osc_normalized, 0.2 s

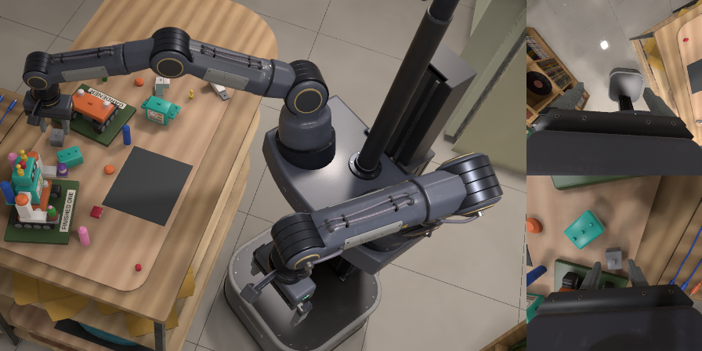R 575 -560 916, 0 0 -100, 77 -64 0, 48. L 475 198 1190, 0 0 -100, 0 -100 0, 110. Base. Camera 860 432 2237, -42 -36 -83, -79 60 13

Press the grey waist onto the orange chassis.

[0.003, 0.000, -0.076, 0.000, 0.000, 0.000, 0.13, 0.000, 0.000, 0.000, 0.000, 0.000, 0.000, -1.00, 0.000, 0.000, 0.000]
